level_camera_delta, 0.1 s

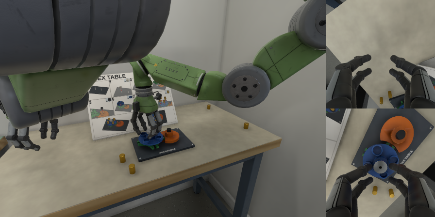R -71 297 508, 0 100 0, 81 0 -59, 37, tips 18 -27 147, 18 27 147, -18 26 146, -18 -27 147. L -404 261 410, 0 100 0, 14 0 99, 43, tips 18 30 146, 18 -30 146, -18 -30 146, -18 30 146. Base. Camera 1183, -1 37 93, 100 3 0

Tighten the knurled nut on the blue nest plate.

R508500497500442500499t500500500i500500500m500500500r500500499 L500500500500500500501i500500501m500500501r500500501 B500500500
